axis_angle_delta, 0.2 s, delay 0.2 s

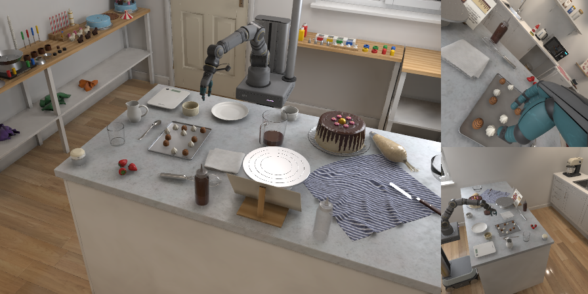R 626 -88 191, 0 0 -100, 99 -14 0, 22, tips 13 15 105, 13 63 106, 5 37 62. Base. Camera 2304 654 1162, -77 -30 -57, -38 93 1

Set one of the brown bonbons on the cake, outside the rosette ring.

position: 3.0 -1.2 -10.4; rotation: -0.08 -0.29 -0.95 0.7; gripper: 2.2; thumb: 0.0 0.0 0.0; index: 0.0 0.0 0.0; middle: 0.0 0.0 -0.1
base: 0.0 0.0 0.0
